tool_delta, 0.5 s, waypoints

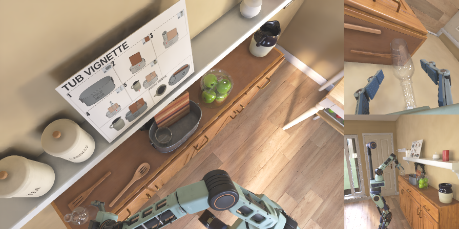R -342 991 -83, -63 77 12, -18 0 -98, 106. Base. Camera 1154, 0 93 36, 100 0 0

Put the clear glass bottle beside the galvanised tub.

R482501566499500499483
